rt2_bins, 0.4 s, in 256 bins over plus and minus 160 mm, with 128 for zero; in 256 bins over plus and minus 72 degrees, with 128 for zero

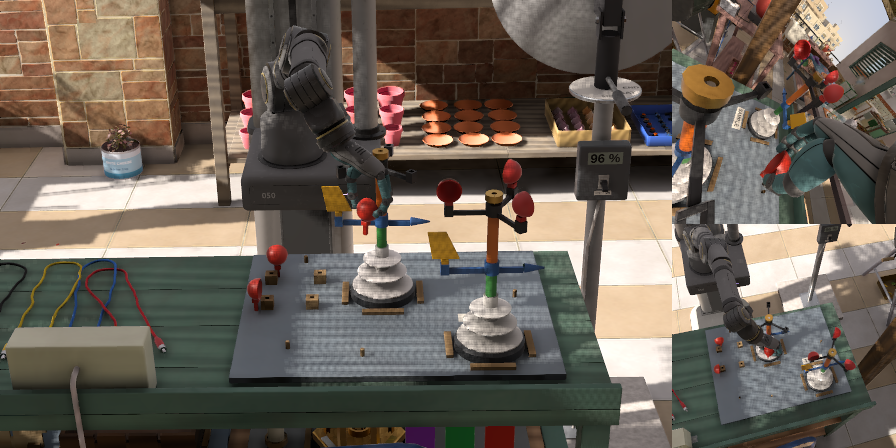R 622 172 1094, -4 -2 -100, 51 86 -4, 31, tips 12 16 104, 18 60 105, 3 60 105. Base. Camera 2282 200 1891, -89 -4 -45, -3 100 -3

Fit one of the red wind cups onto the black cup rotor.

0 89 155 182 126 128 120 203 128 128 128 128 128 128 128 128 128 128 128 128
